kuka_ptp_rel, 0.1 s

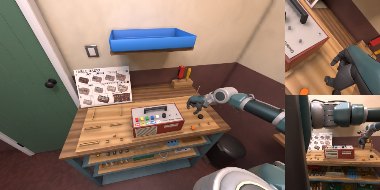R joints 94 114 -105 104 92 -43 -11, 355 -545 132, 0 0 -100, 100 -2 0, 18, tips 16 24 124, 15 71 126, 6 43 74, -10 40 66, -21 39 60. Torso joints 724. Base. Head -31 40. Camera 124 -50 636, 66 -39 -64, -51 -86 0

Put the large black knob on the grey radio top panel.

PTP_REL {A1 0.30, A2 -0.50, A3 -1.74, A4 -3.73, A5 2.69, A6 1.07, A7 -3.58}
GRIP(18.1)
